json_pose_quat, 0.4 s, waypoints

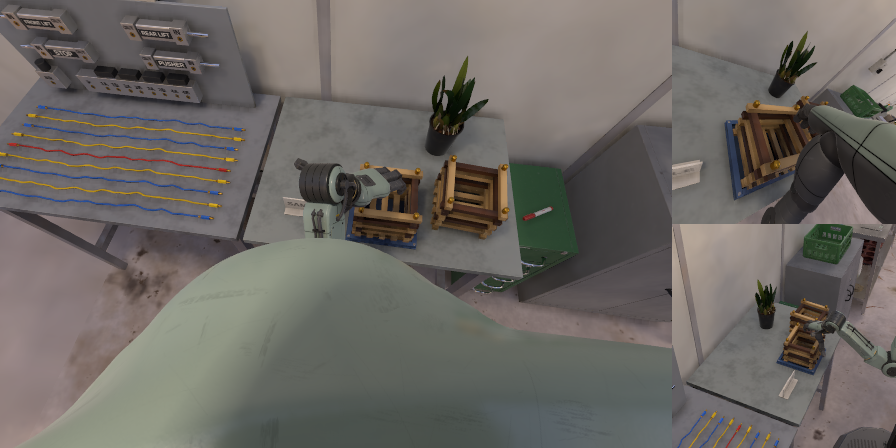R 465 -151 187, 0 0 -100, 43 -90 0, 115, tips 20 -43 128, 27 155 126, 6 155 128, -17 153 124. Base. Camera 91 -12 878, 43 -8 -90, -19 -98 0
{"arm": {"position": [0.465, -0.151, 0.187], "rotation": [0.000, -0.975, -0.223, 0.002], "gripper": 0.115, "thumb": [0.020, -0.043, 0.128], "index": [0.027, 0.155, 0.126], "middle": [0.006, 0.155, 0.128], "ring": [-0.017, 0.153, 0.124]}, "base": [0.000, 0.000, 0.000]}

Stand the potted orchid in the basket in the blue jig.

{"arm": {"position": [0.486, -0.159, 0.189], "rotation": [-0.022, -0.968, -0.249, 0.021], "thumb": [0.020, -0.031, 0.137], "index": [0.027, 0.148, 0.133], "middle": [0.006, 0.148, 0.135], "ring": [-0.017, 0.148, 0.130]}}
